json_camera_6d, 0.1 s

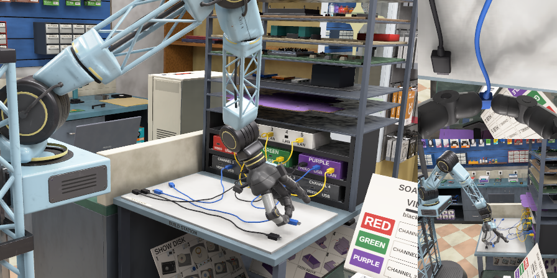R 221 224 1397, 50 86 8, 40 -31 86, 9, tips 0 -18 158, 30 109 169, 0 14 160, -30 108 169. Base. Camera 579, 3 -97 -23
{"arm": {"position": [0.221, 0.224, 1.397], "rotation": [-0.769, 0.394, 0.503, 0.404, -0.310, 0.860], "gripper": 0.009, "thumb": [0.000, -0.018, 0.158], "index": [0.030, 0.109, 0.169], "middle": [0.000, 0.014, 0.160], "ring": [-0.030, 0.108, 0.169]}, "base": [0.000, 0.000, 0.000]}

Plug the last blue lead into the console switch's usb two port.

{"arm": {"position": [0.193, 0.197, 1.410], "rotation": [-0.815, 0.424, 0.395, 0.274, -0.319, 0.907], "gripper": 0.000, "thumb": [0.000, -0.014, 0.156], "index": [0.030, 0.101, 0.173], "middle": [0.000, 0.007, 0.156], "ring": [-0.030, 0.100, 0.174]}, "base": [0.000, 0.000, 0.000]}
